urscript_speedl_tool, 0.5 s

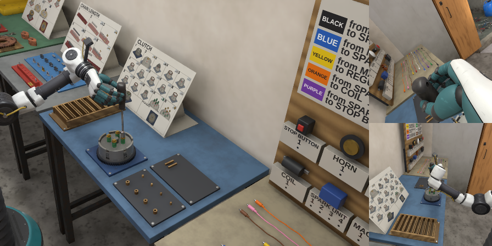R -171 705 1188, 93 37 -5, -5 0 -100, 26, tips 15 26 124, 21 67 125, 4 68 125, -12 65 121, -28 64 109. Base. Camera 1852, 4 57 82, 100 -7 0

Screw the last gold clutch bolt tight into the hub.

speedl(in_tool([-0.001, -0.001, 0.002, -0.25, -0.01, 0.11]), a=5)
rq_move(225)
set_thumb([0.000, 0.000, 0.000])
set_index([0.000, 0.000, 0.000])
set_middle([0.000, 0.000, 0.000])
set_ring([0.000, 0.000, 0.000])
set_little([0.000, 0.000, 0.000])
set_base([0.000, 0.000, 0.000])
